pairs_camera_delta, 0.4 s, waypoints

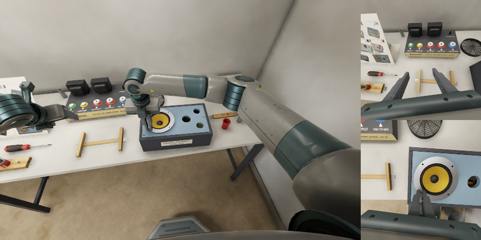R -144 34 724, 0 62 79, 100 -2 1, 7. L -481 -1 652, -20 8 98, 94 -27 22, 78. Base. Camera 724, 0 -62 -79

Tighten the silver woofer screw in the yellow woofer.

R: position x=-1 y=+0 z=+1 rotation rx=+0.1 ry=+38.2 rz=+48.4 grip=-7 | L: position x=+0 y=+0 z=+0 | base forward=+0 left=+0 turn_left=+0.0
